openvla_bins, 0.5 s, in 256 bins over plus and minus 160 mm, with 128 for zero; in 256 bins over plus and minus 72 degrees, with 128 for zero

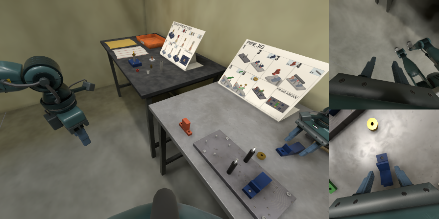R 510 141 555, -22 76 61, -15 -65 75, 58. L -254 82 437, 0 75 66, 76 43 -48, 46. Base. Head 0 41. Camera 1335, 0 -75 -66

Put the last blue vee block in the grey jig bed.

129 142 140 128 128 128 134 128 128 128 128 128 128 106 128 128 128 128 128
